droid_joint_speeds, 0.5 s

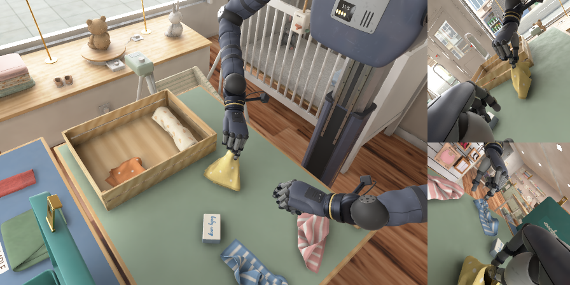R joints 8 45 -54 110 20 -19 2, 408 -80 908, 34 21 -92, 48 80 36, 0, tips 14 38 125, 17 51 126, 7 45 63, -10 43 56, -22 42 51. L joints 21 50 -54 95 112 -36 -80, 426 136 918, 10 -36 -93, -23 90 -38, 30, tips 15 -16 124, 15 -78 125, 7 -44 75, -10 -40 66, -22 -40 59. Torso joints 878. Base. Camera 872 329 1604, -46 -51 -72, -76 65 3

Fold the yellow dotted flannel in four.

[-0.40, -0.25, 0.18, -0.02, -0.55, 0.02, -0.14, 1.00, 0.000, 0.000, 0.000, 0.000, 0.000, 0.000, 0.000, 0.000, 0.000, 0.000, 0.000, 0.000, 0.000, 0.000, 0.000, 0.00, 0.00, 0.00, 0.00, 0.00, 0.00, 0.00, 0.69, 0.000, 0.000, 0.000, 0.000, 0.000, 0.000, 0.000, 0.000, 0.000, 0.000, 0.000, 0.000, 0.000, 0.000, 0.000, 0.000, 0.000, 0.000, 0.000]
